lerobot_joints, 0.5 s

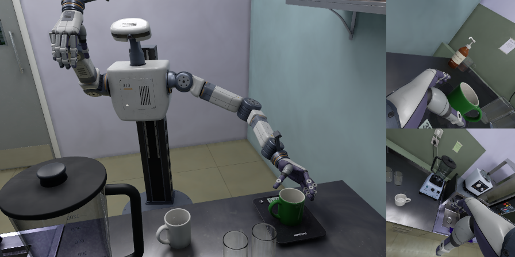R joints 133 -4 -84 25 88 -98 29, 624 -34 548, 0 0 -100, 100 0 0, 96, tips 15 -12 123, 21 106 124, 4 106 125, -13 107 122, -28 104 102. L joints 18 66 -20 74 4 -12 148, 661 624 94, 91 -33 -24, -34 -94 1, 96, tips 15 12 123, 21 -105 124, 4 -106 126, -12 -107 122, -27 -102 104. Torso joints 606. Camera 1524 359 733, -90 -7 -42, -5 100 -5
{"right_j1.pos": 133.0, "right_j2.pos": -3.5, "right_j3.pos": -84.0, "right_j4.pos": 25.1, "right_j5.pos": 87.5, "right_j6.pos": -97.8, "right_j7.pos": 28.8, "right_grip.pos": 100, "right_thumb_x.pos": 15.0, "right_thumb_y.pos": -12.0, "right_thumb_z.pos": 123.1, "right_index_x.pos": 21.1, "right_index_y.pos": 105.6, "right_index_z.pos": 124.2, "right_middle_x.pos": 4.0, "right_middle_y.pos": 106.3, "right_middle_z.pos": 125.3, "right_ring_x.pos": -12.5, "right_ring_y.pos": 106.7, "right_ring_z.pos": 121.6, "right_little_x.pos": -28.1, "right_little_y.pos": 104.4, "right_little_z.pos": 102.2, "left_j1.pos": 17.9, "left_j2.pos": 66.0, "left_j3.pos": -19.8, "left_j4.pos": 73.8, "left_j5.pos": 4.3, "left_j6.pos": -12.1, "left_j7.pos": 147.5, "left_grip.pos": 100, "left_thumb_x.pos": 15.1, "left_thumb_y.pos": 11.9, "left_thumb_z.pos": 123.1, "left_index_x.pos": 21.5, "left_index_y.pos": -105.4, "left_index_z.pos": 124.4, "left_middle_x.pos": 4.3, "left_middle_y.pos": -106.1, "left_middle_z.pos": 125.7, "left_ring_x.pos": -12.5, "left_ring_y.pos": -106.5, "left_ring_z.pos": 121.7, "left_little_x.pos": -27.2, "left_little_y.pos": -101.9, "left_little_z.pos": 103.5, "t1.pos": 605.7}

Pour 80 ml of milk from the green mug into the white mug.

{"right_j1.pos": 132.9, "right_j2.pos": -3.5, "right_j3.pos": -84.0, "right_j4.pos": 25.3, "right_j5.pos": 87.5, "right_j6.pos": -97.8, "right_j7.pos": 28.9, "right_grip.pos": 100, "right_thumb_x.pos": 14.9, "right_thumb_y.pos": -12.0, "right_thumb_z.pos": 123.1, "right_index_x.pos": 21.1, "right_index_y.pos": 105.6, "right_index_z.pos": 124.2, "right_middle_x.pos": 3.9, "right_middle_y.pos": 106.3, "right_middle_z.pos": 125.3, "right_ring_x.pos": -12.6, "right_ring_y.pos": 106.7, "right_ring_z.pos": 121.6, "right_little_x.pos": -28.2, "right_little_y.pos": 104.3, "right_little_z.pos": 102.2, "left_j1.pos": 7.7, "left_j2.pos": 72.0, "left_j3.pos": -11.5, "left_j4.pos": 79.8, "left_j5.pos": 8.3, "left_j6.pos": -12.8, "left_j7.pos": 148.4, "left_grip.pos": 100, "left_thumb_x.pos": 15.2, "left_thumb_y.pos": 12.0, "left_thumb_z.pos": 123.3, "left_index_x.pos": 21.4, "left_index_y.pos": -104.8, "left_index_z.pos": 124.6, "left_middle_x.pos": 4.3, "left_middle_y.pos": -105.9, "left_middle_z.pos": 125.7, "left_ring_x.pos": -12.5, "left_ring_y.pos": -106.7, "left_ring_z.pos": 121.6, "left_little_x.pos": -28.0, "left_little_y.pos": -104.7, "left_little_z.pos": 101.7, "t1.pos": 606.1}
